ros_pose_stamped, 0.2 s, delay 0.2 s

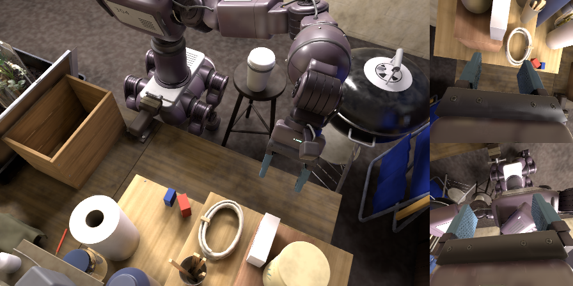R 382 74 633, 0 0 -100, 0 -100 0, 94. L 669 669 461, 67 1 -74, 0 -100 -1, 62. Camera 948 637 995, -47 -19 -86, -42 91 2
right_pose: {position: {x: 0.3823, y: 0.0740, z: 0.6330}, orientation: {x: -1.000, y: 0.000, z: 0.000, w: 0.000}}
right_gripper: {position: 0.0940}
left_pose: {position: {x: 0.6695, y: 0.6691, z: 0.4606}, orientation: {x: -0.933, y: -0.001, z: -0.359, w: 0.004}}
left_gripper: {position: 0.0620}

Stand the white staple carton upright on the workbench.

right_pose: {position: {x: 0.3817, y: 0.0737, z: 0.6333}, orientation: {x: -1.000, y: 0.000, z: 0.000, w: 0.000}}
left_pose: {position: {x: 0.6932, y: 0.6789, z: 0.4485}, orientation: {x: -0.925, y: 0.000, z: -0.380, w: 0.004}}
